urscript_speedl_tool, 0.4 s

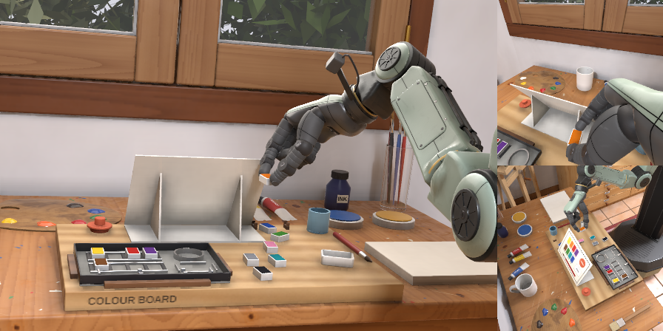R 60 234 1144, -51 84 -20, -37 0 93, 12, tips 19 34 149, 20 77 150, 8 53 77, -14 51 68. Base. Camera 397, 2 20 98, 100 -9 0

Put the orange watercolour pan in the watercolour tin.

speedl(in_tool([0.245, -0.012, 0.085, -0.04, 0.01, 0.07]), a=5)
rq_move(255)
set_thumb([0.001, 0.003, -0.001])
set_index([0.001, -0.003, -0.001])
set_middle([0.000, 0.000, 0.000])
set_ring([0.000, 0.000, 0.000])
set_base([0.000, 0.000, 0.000])
